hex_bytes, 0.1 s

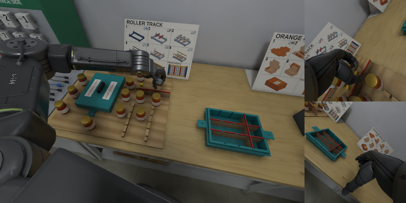R 507 341 41, 0 100 0, 14 0 99, 81, tips 13 -10 103, 18 89 104, 3 90 105, -11 90 102, -24 88 86. L 29 447 449, 3 100 4, -59 5 -80, 34, tips 12 -16 104, 20 -63 106, 5 -62 106, -8 -34 55, -18 -33 50. Base. Head 23 52. Camera 584, 0 79 61, 100 0 0

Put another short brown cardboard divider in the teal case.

8008008008008008000008008008008008008008008008008008008008008008008177B882C8017E1723957800800800800800800800800800800800800800800800800800800800800
